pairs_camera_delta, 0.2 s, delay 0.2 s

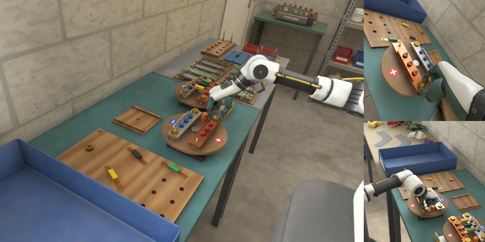R 122 -17 966, -13 82 56, -99 -7 -13, 8, tips 12 31 124, 16 63 125, 6 44 67, -10 40 60, -21 40 54. Base. Camera 598, 12 -82 -56

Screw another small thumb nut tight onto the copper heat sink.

position x=+0 y=-1 z=+1 rotation rx=-2.1 ry=+14.2 rz=+9.7 grip=-8 thumb thumb_x=+9 thumb_y=+30 thumb_z=-13 index index_x=+5 index_y=-29 index_z=-13 middle middle_x=+0 middle_y=+0 middle_z=-4 ring ring_x=+0 ring_y=+1 ring_z=-2 little little_x=+0 little_y=+1 little_z=-3 | base forward=+0 left=+0 turn_left=+0.0
